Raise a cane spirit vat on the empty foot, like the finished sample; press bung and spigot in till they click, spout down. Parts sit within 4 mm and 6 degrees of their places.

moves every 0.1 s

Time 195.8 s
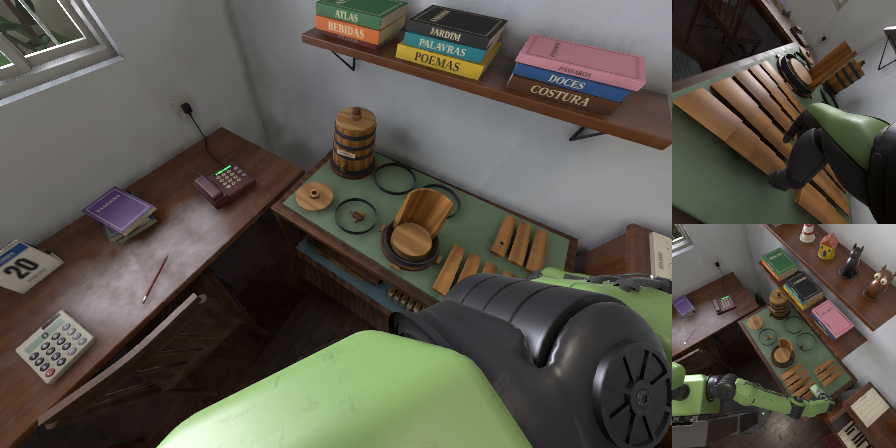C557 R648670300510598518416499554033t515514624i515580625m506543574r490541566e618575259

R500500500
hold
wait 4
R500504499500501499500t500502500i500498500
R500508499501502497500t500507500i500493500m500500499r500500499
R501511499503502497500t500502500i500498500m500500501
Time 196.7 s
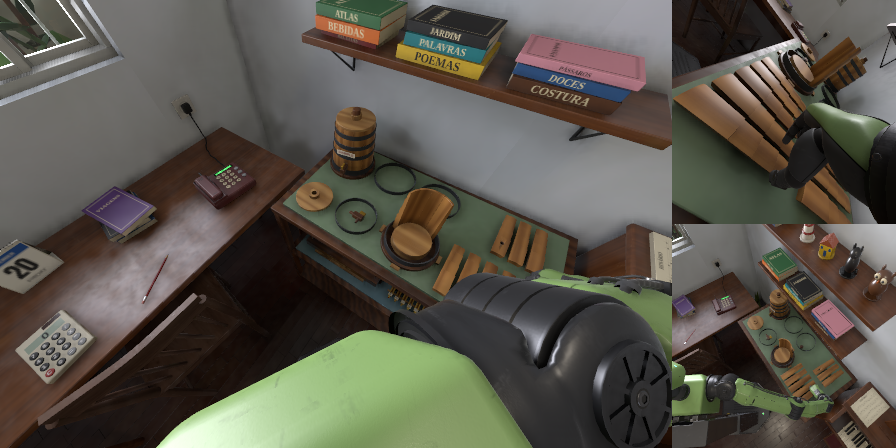C557 R648673300513597519417500555028t515517624i515576625m506543574r490541566e618575258

R500512499505501496500t500508499i500492499m500500499r500500498
R499513499505500496500t500500501i499500500m500500501r500500501
R499511499505500497500r500500501
R499509499504500497500i500503500
R500507499503500497500t500499500
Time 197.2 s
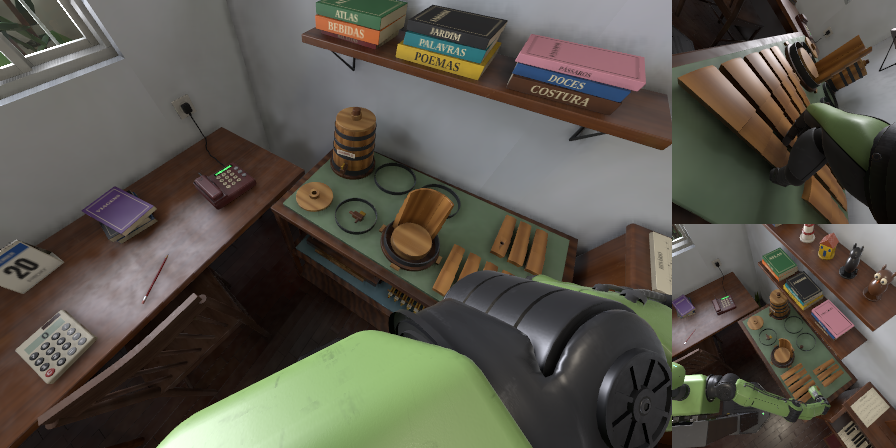C557 R648679300519594527417501556027t515518625i515575625m506543574r490541566e616581254

R500506499502500498500
R500504500502500499500
hold
hold
Rt500505500i500497501
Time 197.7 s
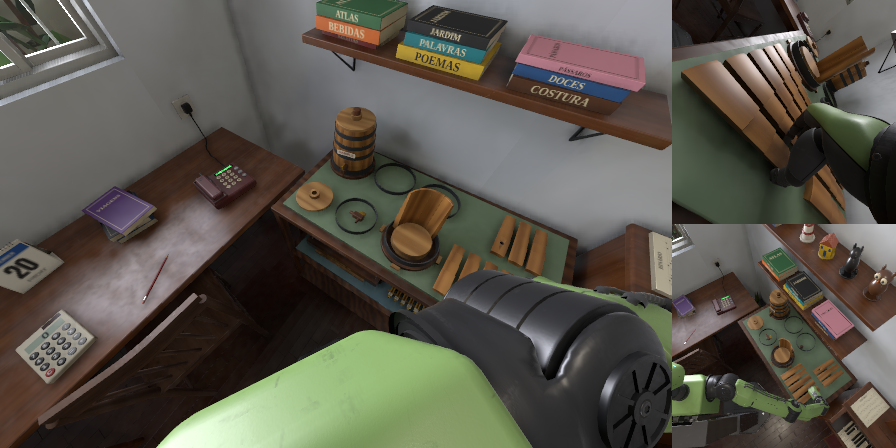C557 R648680300520593529417501556027t515518625i515575625m506543575r490541566e616583254

Rt500506500i500496501
hold
Rt501500500
Rt501504499i501495499m500500499r500500499
Rt501505499m500500497r500500497
R501502500t501506499i501494499
Rm500500497r500500497
Rm500500497r500500497
hold
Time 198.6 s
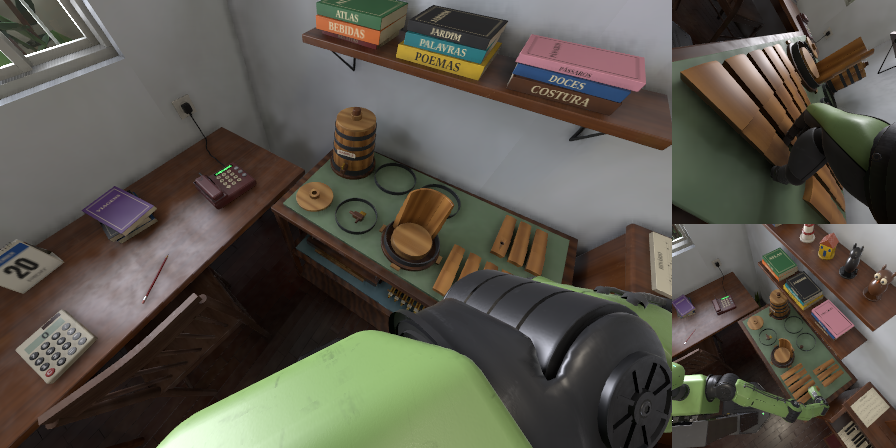C557 R648680300520593530417500555022t515522624i515574625m506543570r490541562e616583254

hold
R501500500
R501495500e500493500
R501487500e500485500
R499479500e500479500
R498474499e501476501
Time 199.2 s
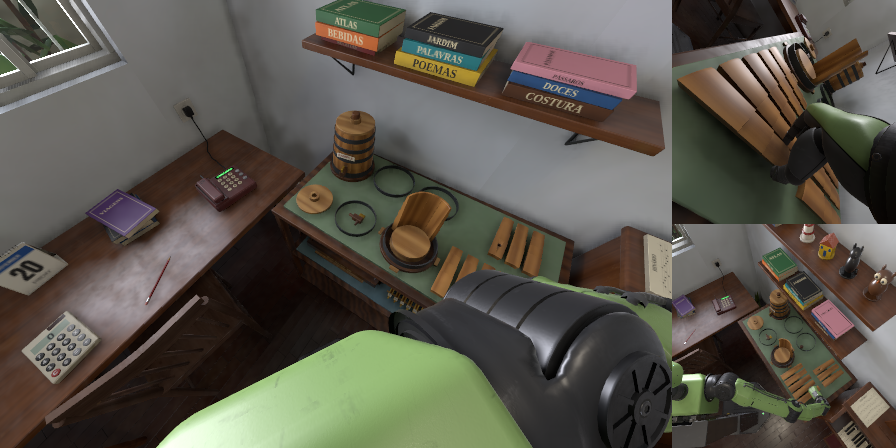C557 R648680300520594529417500556022t515522624i515573625m506543569r490541561e615583253

R499471499e501475502
R500475500e501477501
R499477500e500478500
R498477499e500478500
R498476499e500478500
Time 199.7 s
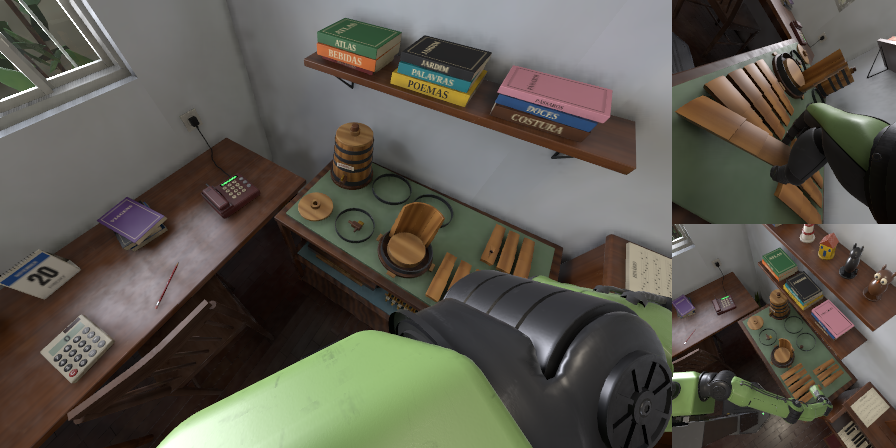C557 R648679300519594529417500555022t515522624i515573625m506543569r490541561e616582254

R498476499e500478500
R499476500e500478500
R499477500e500478500
R499480500e500480499
R499486499e499484498
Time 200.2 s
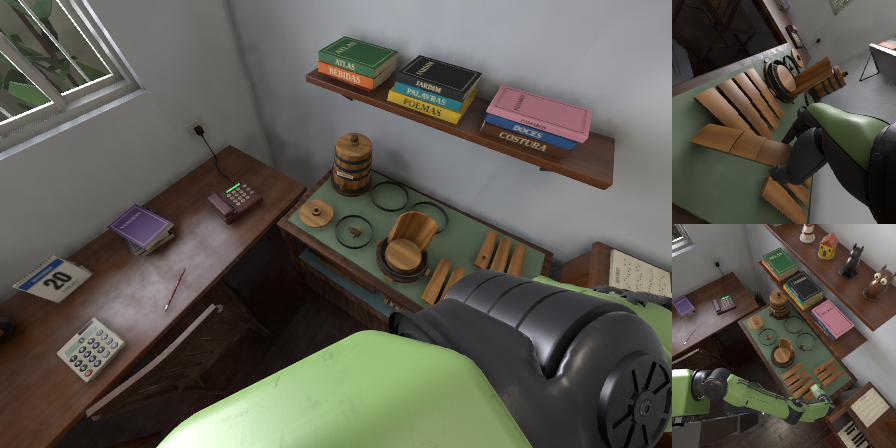C557 R648679300520594529417500555022t515522624i516573625m506543569r490541561e616582254

R499494499
hold
hold
hold
hold
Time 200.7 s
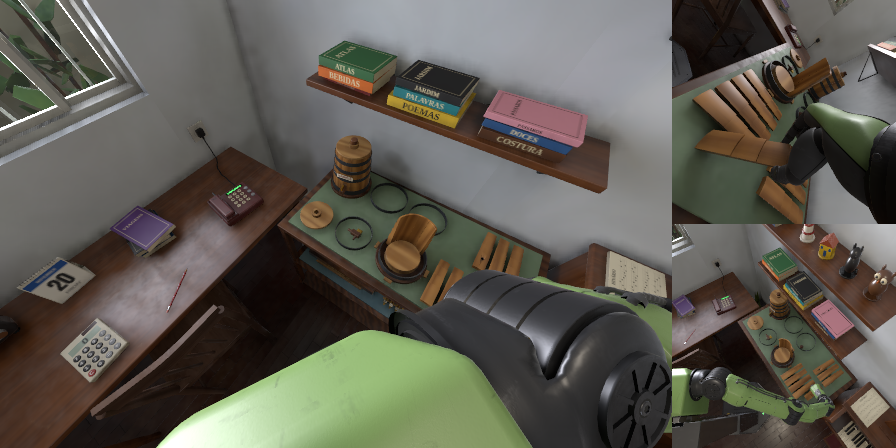C557 R648680299520594529417501556021t515522624i515572625m506543569r490541561e615583253

hold
R499499500t500510498i501491498m500500499r500501500
R499496499499499501500t500515497i501485497m500501498r500501498
R498492499498498502500t501518496i502483496m500500497
R499485502497496503500t501518496i502483496m500500497r500501497
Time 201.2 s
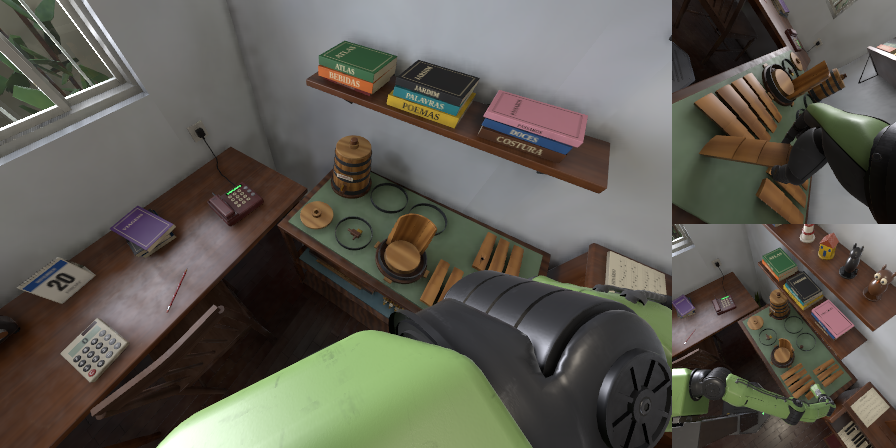C557 R648678299517595528416500554020t515523624i515571625m506544567r490542559e616581254

R499480505497494503500m500500497r500501497
R499483505497495502500m500500497
R499490503498497501500m500501498r500501498
R500495501
R500498500
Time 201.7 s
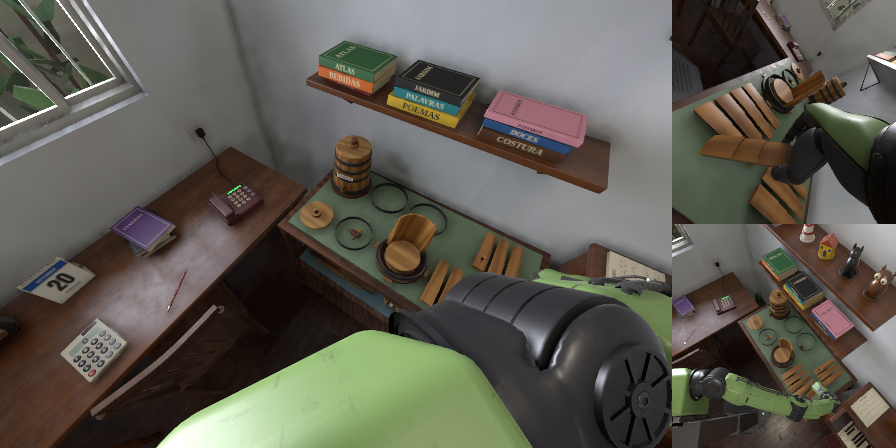C557 R648672301513596525412499548020t515523624i516571625m506545563r490543556e618576258

hold
hold
hold
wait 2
R498499509501500499500
R497499519503501498500
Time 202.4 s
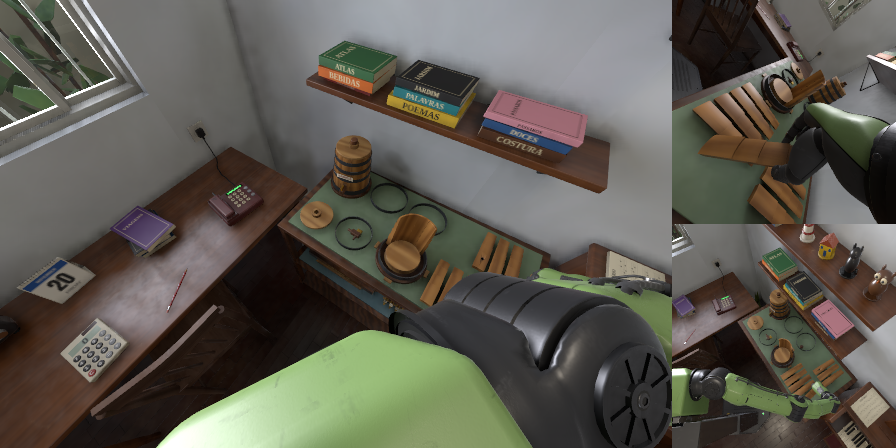C557 R647672303513596526412499548020t515523624i516571625m506545563r490543556e618576258

R496499531504501497500
R494498539505501497500
R493497546507502496500
R492495550508503495500
R490494552508503495500
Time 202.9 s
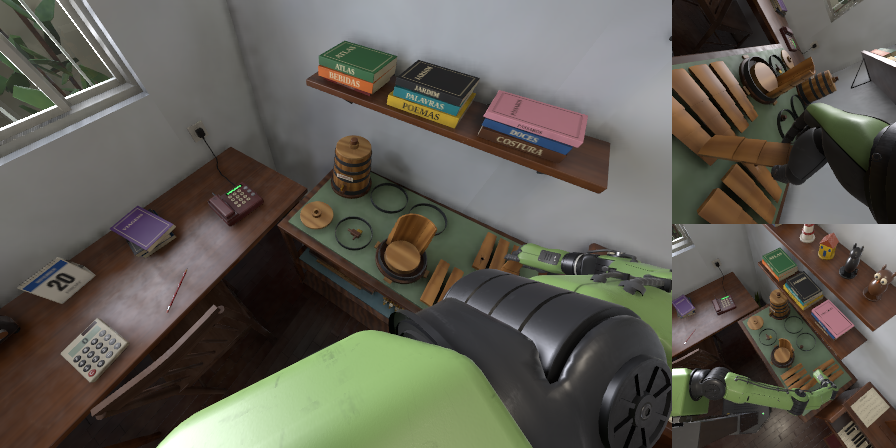C557 R644670325521591536414500551020t514523624i516571625m506545563r490543556e617577265

R488492551509504496500
R486490550509504497500
R484489549509505497500
R482487548509505498500
R480485547509506499500
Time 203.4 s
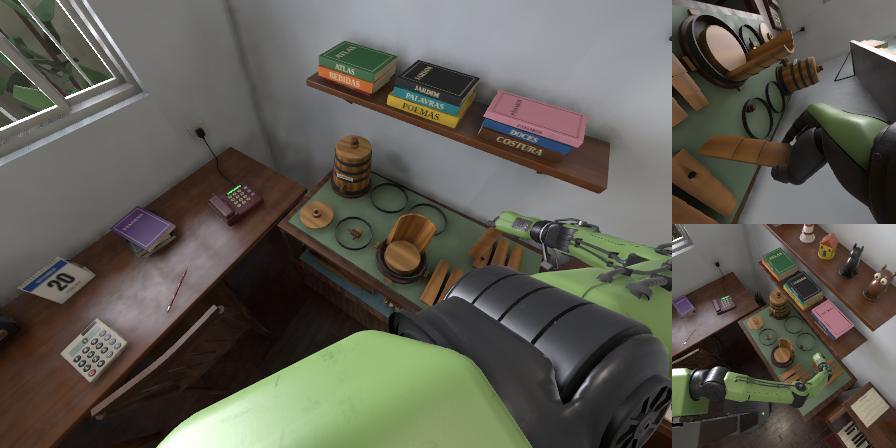C557 R637665353529583548418496557020t514523624i516571625m506545563r490543556e615577272

R477484545509507501500t503518496m500500499
R476482542508507503500
R477481539508508504500
R480482535507509504500
R486484529506509504500
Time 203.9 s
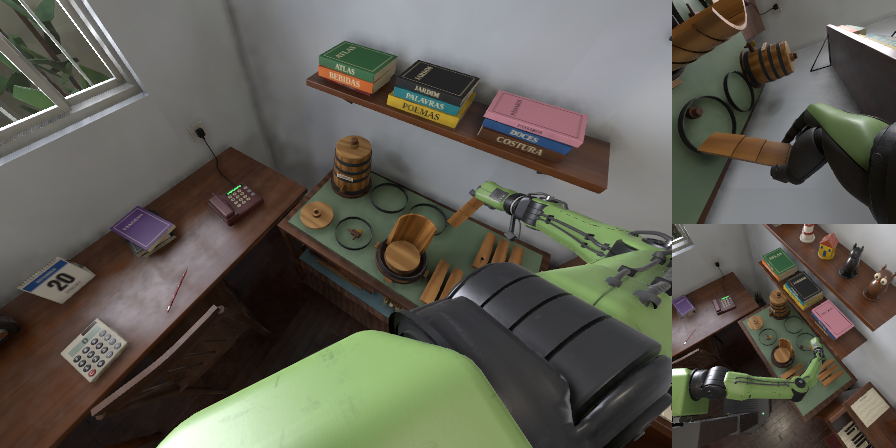C557 R625655376533577554428483568020t516523624i516571625m506545563r490543556e613579277

R492486523505509503500
R496489516503507502500
R499492510502506501500
R500495506
R500498503501502500500
